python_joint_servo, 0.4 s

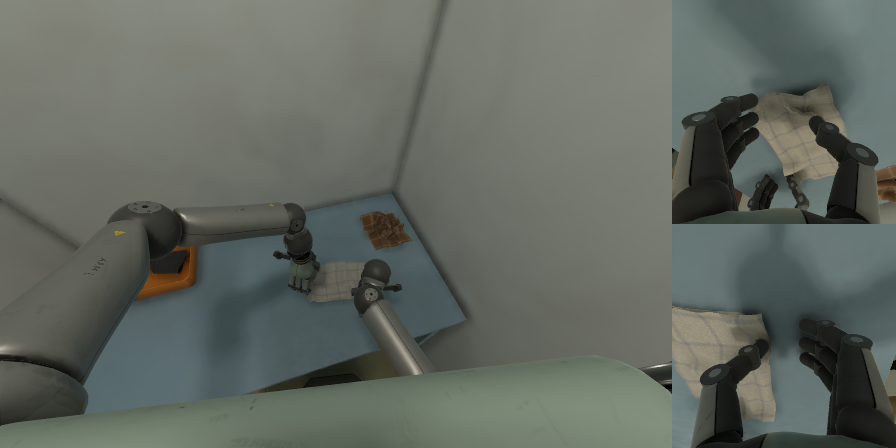R joints -5 -2 -21 93 46 -85 151, 410 -136 823, 3 2 -100, -100 -6 -3, 35, tips 0 -27 145, 23 26 146, 0 25 146, -23 26 146. L joints 70 13 -110 75 -61 -13 -54, 496 57 871, 0 -1 -100, 90 -44 0, 59, tips 0 39 145, 23 -37 146, 0 -38 146, -23 -38 147. Torso joints 931. Base. Head -6 53. Camera 129 -7 1649, 60 -6 -80, -10 -100 0
right.servo_j([-0.089, -0.042, -0.365, 1.621, 0.806, -1.488, 2.639])
right.gripper.move(0.035)
right.move_thumb(0.000, -0.027, 0.145)
right.move_index(0.023, 0.026, 0.146)
right.move_middle(0.000, 0.025, 0.146)
right.move_ring(-0.023, 0.026, 0.146)
left.servo_j([1.224, 0.223, -1.916, 1.304, -1.072, -0.219, -0.940])
left.gripper.move(0.059)
left.move_thumb(0.000, 0.039, 0.145)
left.move_index(0.023, -0.037, 0.146)
left.move_middle(0.000, -0.038, 0.146)
left.move_ring(-0.023, -0.038, 0.147)
torso.move(0.931)
base.move(0.000, 0.000, 0.000)
head.move(-0.099, 0.919)

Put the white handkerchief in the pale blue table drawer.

right.servo_j([-0.095, 0.043, -0.457, 1.719, 0.868, -1.576, 2.676])
right.move_thumb(0.000, -0.028, 0.145)
right.move_middle(0.000, 0.026, 0.146)
left.servo_j([1.192, 0.216, -1.856, 1.262, -1.104, -0.243, -0.739])
left.move_index(0.023, -0.038, 0.146)
left.move_middle(0.000, -0.037, 0.146)
